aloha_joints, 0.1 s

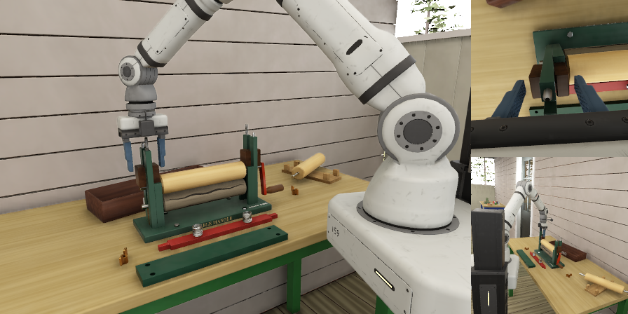R joints 33 36 92 0 52 36, 547 -316 182, 0 0 -100, -94 -35 0, 67. Torso joints 511. Base. Camera 449 494 390, -15 -96 -24, -99 16 -2
[0.577, 0.624, 1.608, 0.003, 0.905, 0.637, 0.61, 0.511, 0.000, 0.000, 0.000]

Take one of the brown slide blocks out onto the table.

[0.578, 0.624, 1.609, 0.003, 0.905, 0.636, 0.37, 0.511, 0.000, 0.000, 0.000]
